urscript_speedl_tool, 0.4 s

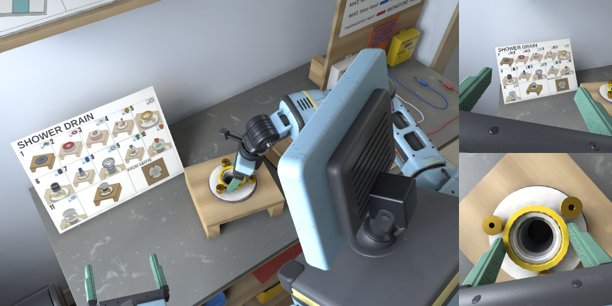R 2 953 732, -36 93 5, 16 0 99, 82. L -211 729 343, -36 7 93, 90 29 33, 110. Base. Camera 1910, -1 76 65, 100 1 0

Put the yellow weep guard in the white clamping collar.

speedl(in_tool([-0.007, 0.001, 0.014, 0.00, 0.00, 0.00]), a=5) # right
rq_move(89) # right
speedl(in_tool([0.000, 0.000, 0.000, 0.00, 0.00, 0.00]), a=5) # left
rq_move(0) # left
set_base([0.000, 0.000, 0.000])
